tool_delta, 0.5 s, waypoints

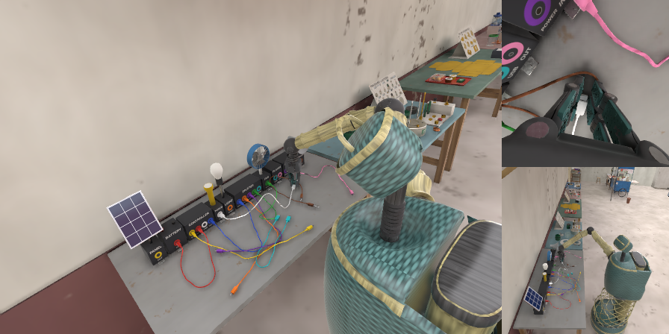R 115 951 1322, 1 100 0, 93 -1 -36, 17. Base. Camera 976, -7 52 85, 99 14 0

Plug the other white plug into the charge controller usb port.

R531500504500500500483 B500500500
